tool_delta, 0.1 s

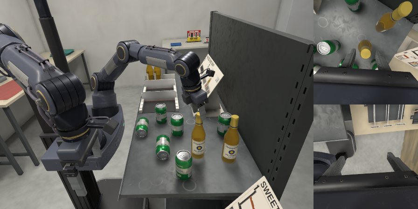R -200 377 335, 0 100 0, -4 0 -100, 110. L 141 424 642, 24 97 9, 36 0 -93, 51. Base. Camera 652, -4 50 87, 100 7 0

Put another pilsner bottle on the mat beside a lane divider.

R500500500500500500500 L495501518500500500460
